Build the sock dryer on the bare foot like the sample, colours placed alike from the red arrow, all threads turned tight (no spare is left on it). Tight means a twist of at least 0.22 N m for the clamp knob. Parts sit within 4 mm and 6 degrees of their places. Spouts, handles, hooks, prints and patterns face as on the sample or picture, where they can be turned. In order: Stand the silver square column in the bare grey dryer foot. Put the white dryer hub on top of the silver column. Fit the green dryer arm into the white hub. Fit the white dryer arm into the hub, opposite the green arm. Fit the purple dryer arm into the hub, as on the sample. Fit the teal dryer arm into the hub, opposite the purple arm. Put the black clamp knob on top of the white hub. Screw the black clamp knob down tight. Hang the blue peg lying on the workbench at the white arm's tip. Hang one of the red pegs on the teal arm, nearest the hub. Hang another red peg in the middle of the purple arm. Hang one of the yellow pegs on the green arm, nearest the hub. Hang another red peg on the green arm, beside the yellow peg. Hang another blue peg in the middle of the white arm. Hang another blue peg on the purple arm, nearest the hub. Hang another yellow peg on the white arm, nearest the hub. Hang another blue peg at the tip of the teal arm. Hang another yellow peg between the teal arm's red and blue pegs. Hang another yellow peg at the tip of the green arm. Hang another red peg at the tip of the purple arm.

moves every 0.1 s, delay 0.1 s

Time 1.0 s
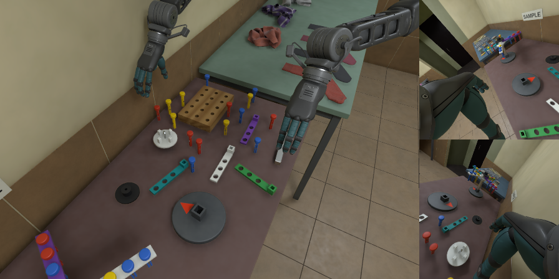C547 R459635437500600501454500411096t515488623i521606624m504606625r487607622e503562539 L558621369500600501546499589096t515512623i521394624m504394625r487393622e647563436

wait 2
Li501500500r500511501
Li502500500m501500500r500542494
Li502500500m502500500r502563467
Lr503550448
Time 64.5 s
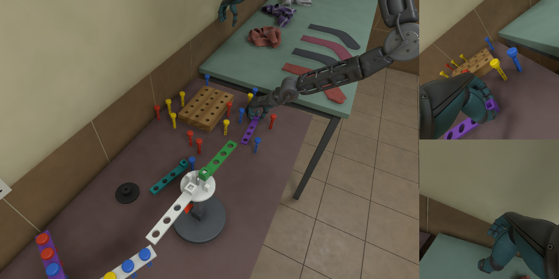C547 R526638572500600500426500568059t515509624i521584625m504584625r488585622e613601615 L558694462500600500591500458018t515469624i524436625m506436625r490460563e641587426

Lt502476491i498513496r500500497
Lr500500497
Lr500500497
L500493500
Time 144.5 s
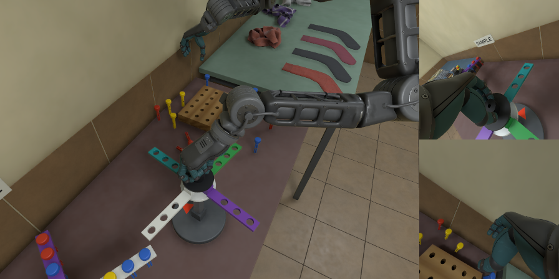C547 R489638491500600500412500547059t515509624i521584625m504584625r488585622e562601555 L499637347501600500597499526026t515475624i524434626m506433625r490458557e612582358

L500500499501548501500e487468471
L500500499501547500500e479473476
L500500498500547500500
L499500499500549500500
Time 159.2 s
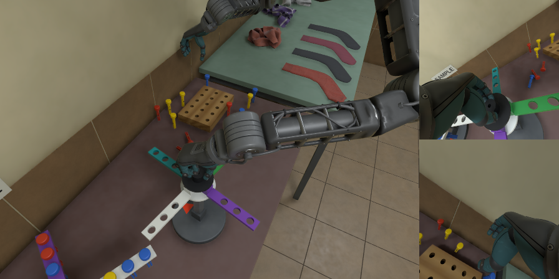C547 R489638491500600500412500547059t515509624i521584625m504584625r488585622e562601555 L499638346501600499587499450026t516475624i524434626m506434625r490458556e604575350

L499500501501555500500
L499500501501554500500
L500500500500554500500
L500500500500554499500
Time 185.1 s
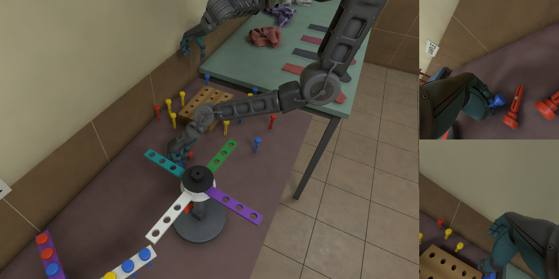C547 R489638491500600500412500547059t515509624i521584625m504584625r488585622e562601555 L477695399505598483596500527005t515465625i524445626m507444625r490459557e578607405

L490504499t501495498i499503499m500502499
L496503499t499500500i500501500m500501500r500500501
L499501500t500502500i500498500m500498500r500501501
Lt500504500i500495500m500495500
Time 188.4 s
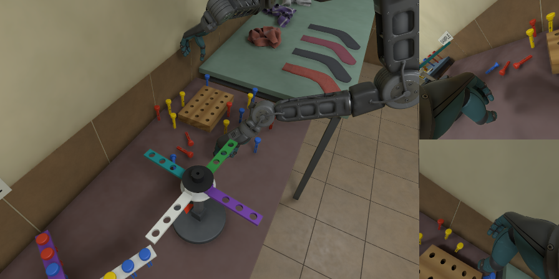C547 R489638491500600500412500547059t515509624i521584625m504584625r488585622e562601555 L523685400501600500596499527023t515472625i523434625m507434625r490460566e627598391

B500500486
B500500471
B500500456
B500500442
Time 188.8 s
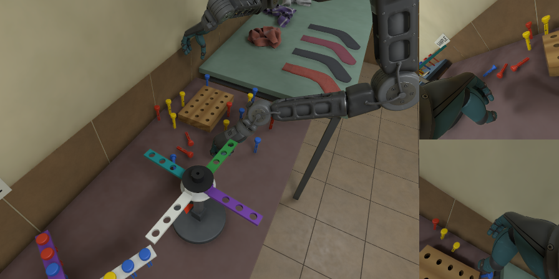C547 R490638497500600500415500553059t515509624i521584625m504584625r488585622e567601555 L518685403501600500598499520023t515472625i523434625m507434625r490460566e621598388

B500500432
B500500425
B500500421
B500500421
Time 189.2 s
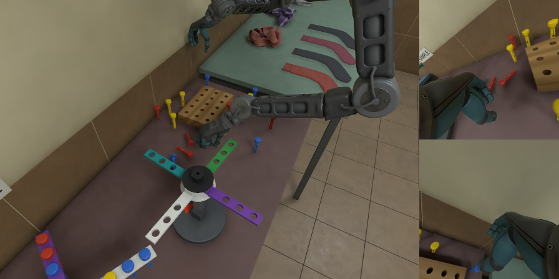C547 R496638514500600500427500569059t515509624i521584625m504584625r488585622e583601556 L504685417501600500600499500023t515472625i523434625m507434625r490460566e602598380

B500500426
B500500433
B500500444
B500500456
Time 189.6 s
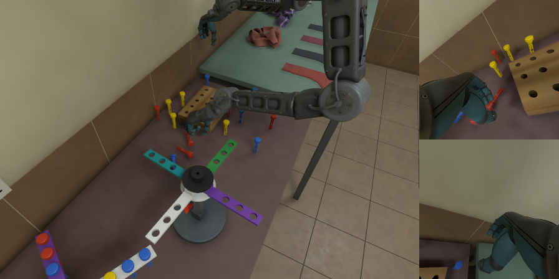C547 R505638528500600500442500581059t515509624i521584625m504584625r488585622e598601553 L494685431501600500598499481023t515472625i523434625m507434625r490460566e583598377

B500500472
B500500487
hold
hold
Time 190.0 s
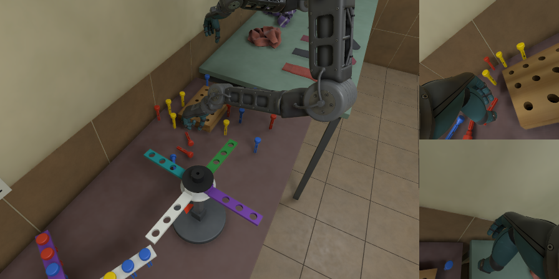C547 R508638532500600500446500584059t515509624i521584625m504584625r488585622e602601551 L492685436501600500597499476023t515472625i523434625m507434625r490460566e578598377

L499489498502498500500 B500500500
L499479496504495499500t500505500i500494500m500495500
L497478492508491498500t500506500i500493500m500494500
L496485489511488498500
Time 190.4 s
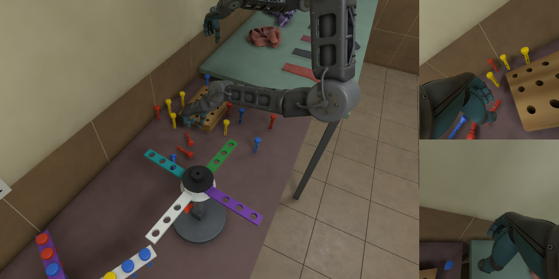C547 R508638532500600500446500584059t515509624i521584625m504584625r488585622e602601551 L491679434502600505598499482031t515476625i523430625m507430625r490460566e580597374

L497492488513486499500
L498496488513485499500
L499500488513485500500
L498503487513485501500
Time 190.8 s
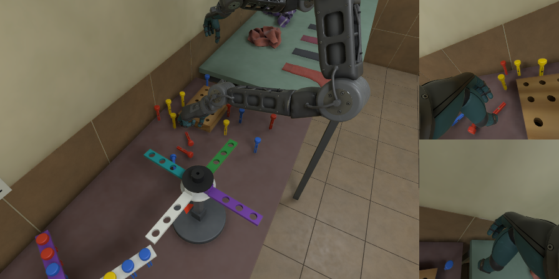C547 R508638532500600500446500584059t515509624i521584625m504584625r488585622e602601551 L490676430500597523600500502035t515478625i523427625m507428625r490460566e585595374

L498508485513485501500
L498513485513485501500
L497518486513485502500
L498522488512486503500
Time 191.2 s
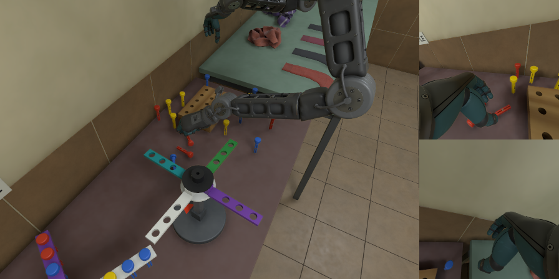C547 R508638532500600500446500584059t515509624i521584625m504584625r488585622e602601551 L489681425491591540597499523035t515478625i523427625m507428625r490460566e590595378

L499524491509489503500
L499523495506493502500
L499516498
L499507499
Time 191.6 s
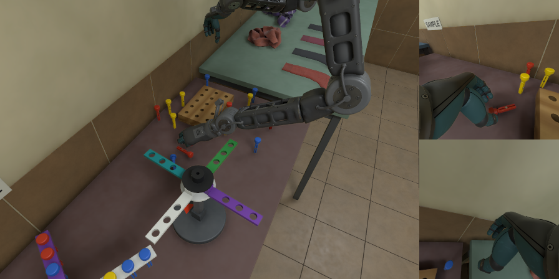C547 R508638532500600500446500584059t515509624i521584625m504584625r488585622e602601551 L488689423484587547594499534035t515478625i523427625m507428625r490460566e591598384

hold
hold
hold
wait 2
L501505501
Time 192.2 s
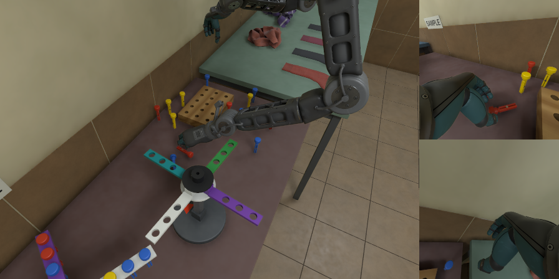C547 R508638532500600500446500584059t515509624i521584625m504584625r488585622e602601551 L488689422484587547594500534035t515478625i523427625m507428625r490460566e591598385

L501510502501499500500
L501513502
L501512501
L500507500
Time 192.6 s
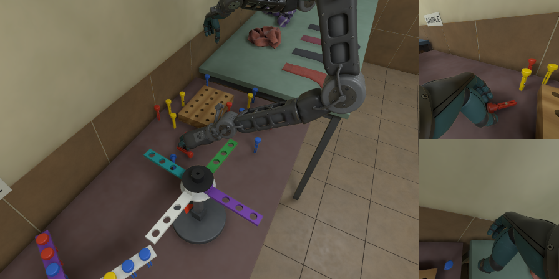C547 R508638532500600500446500584059t515509624i521584625m504584625r488585622e602601551 L489694423483586548594499535035t515478625i523427625m507428625r490460566e589600387

L500503500
hold
Lt500492500i500506500m499506500
Li500512500m499511500
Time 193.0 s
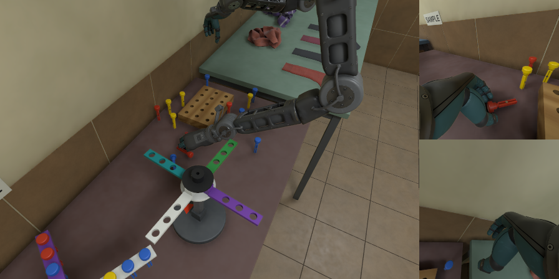C547 R508638532500600500446500584059t515509624i521584625m504584625r488585622e602601551 L489694423483586548594499535032t515477625i523429625m507430625r490460566e589600387

Lt500493500m500505500
Lt500494500i500506500m500506500
Lt500495499i500499500m500502499
Lt501491497i500501499m500504498r500500498
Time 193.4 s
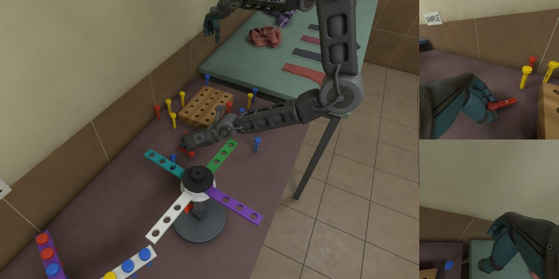C547 R508638532500600500446500584059t515509624i521584625m504584625r488585622e602601551 L489695423483586548594499535020t515471625i524437626m506436626r490460566e589600387

Lr500500497
Lt500490497i499505498m500507498r500500497
Lt500491498i499505499r500500497
hold
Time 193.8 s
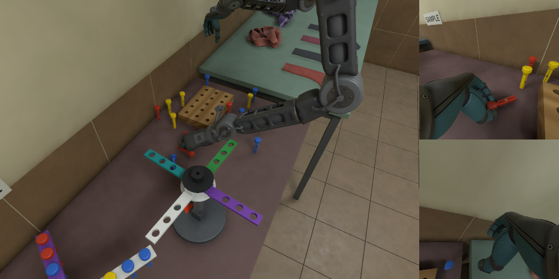C547 R508638532500600500446500584059t515509624i521584625m504584625r488585622e602601551 L489695423483586548594499535018t515470624i524438625m507436626r490460562e589600387

Lr500500497
Lt500490498
L499494499498500500500r500499497
L497484499495501499500
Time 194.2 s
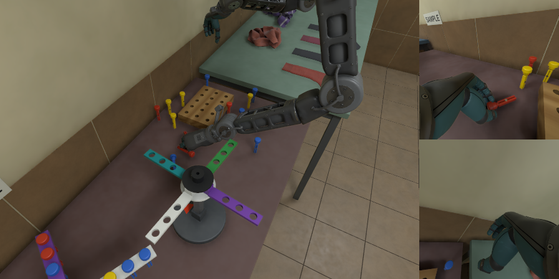C547 R508638532500600500446500584059t515509624i521584625m504584625r488585622e602601551 L489694423483587547594500534018t515470625i524438625m507436626r490459559e589600387

L494476498491502497500
L490473497486503495500r500499498e500498494
L487474495483504495500
L485477494482504495500
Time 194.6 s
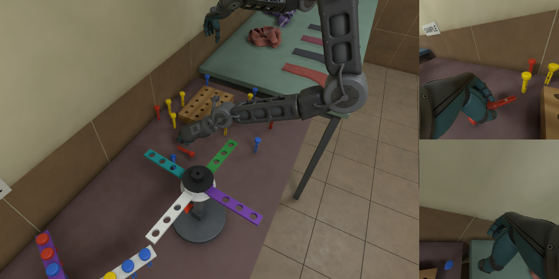C547 R508638532500600500446500584059t515509624i521584625m504584625r488585622e602601551 L485684421490594532595500531018t515470625i524438625m507436626r490458557e590599386

L483479491481504495500
L480479489481504495500
L476480487481504495500
L474481484481504495500
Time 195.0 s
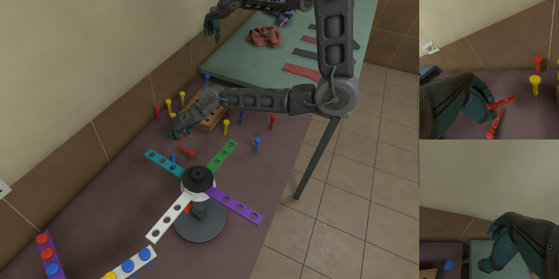C547 R508638532500600500446500584059t515509624i521584625m504584625r488585622e602601551 L478677416498600507597500525018t515470625i524438625m507436626r490458556e583601385

L472483483481504496500
L473485482481504496500
L474489483481504496500
L475493484481504496500
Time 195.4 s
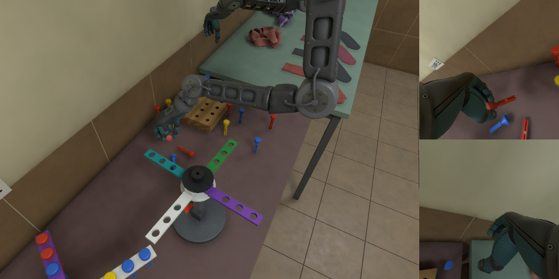C547 R508638532500600500446500584059t515509624i521584625m504584625r488585622e602601551 L468670408504598480598500520018t515470625i524438625m507436626r490458556e571604385

L477496485481504496500
L479499486481504497500
L480501488481504498500t499489497i500503499r500499499e473501505
L482503490481504498500
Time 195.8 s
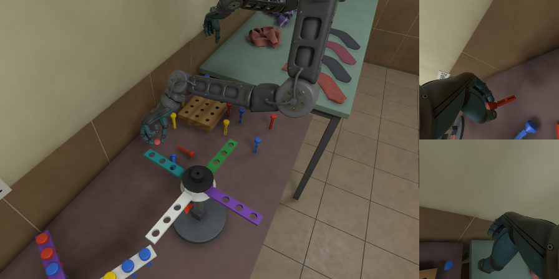C547 R508638532500600500446500584059t515509624i521584625m504584625r488585622e602601551 L459669401507589455599500514018t515470625i524438625m507436626r490457556e560605387

L483505490481504498500
L484508491481504498500
L485511492481504498500
L485513493481504499500
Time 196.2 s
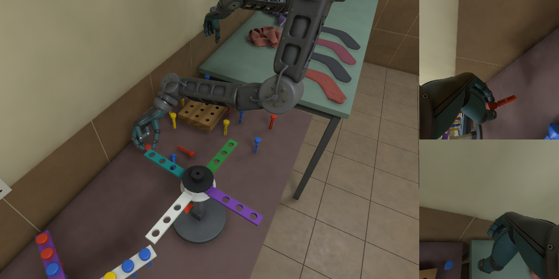C547 R508638532500600500446500584059t515509624i521584625m504584625r488585622e602601551 L452672396506574433600499509017t515470625i524439625m507436626r490457555e550605391

L488516494484503499500
L492518496488503499500
L496515498493502500500
L498509499
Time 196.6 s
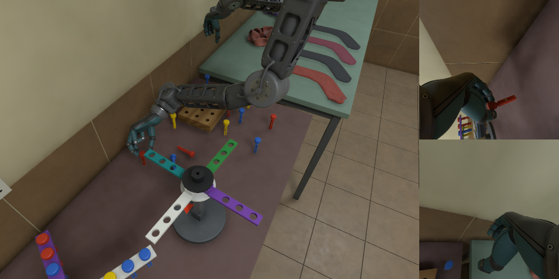C547 R508638532500600500446500584059t515509624i521584625m504584625r488585622e602601551 L449678393504560420600499505017t515470625i524439625m507436626r490457555e543605397

Lm499507497
hold
hold
hold
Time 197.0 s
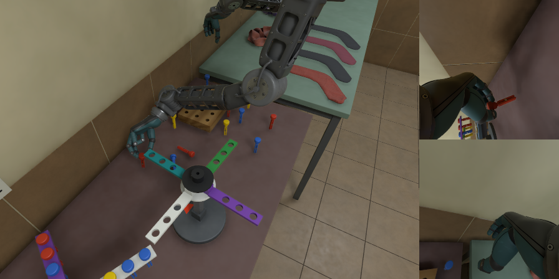C547 R508638532500600500446500584059t515509624i521584625m504584625r488585622e602601551 L448678393504560420600500505017t515470625i524439625m506436626r490457555e542605397

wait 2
L500502500497500496500
L500504500495500493500
L499505501494500492500
L499504501494500493500
